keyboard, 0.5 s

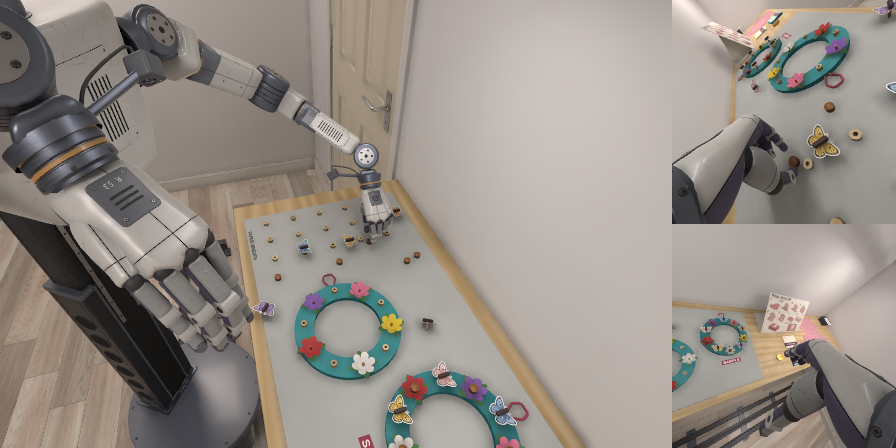R -138 294 222, 0 100 0, 87 0 -50, 96, tips 15 -12 123, 21 106 124, 4 106 125, -13 107 122, -28 104 102. L 98 756 773, 0 100 0, -28 0 96, 17, tips 15 -24 124, 15 -69 125, 7 -43 74, -10 -40 66, -21 -39 60. Base. Camera 800, 0 68 73, 100 0 0

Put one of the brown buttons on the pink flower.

L> f11
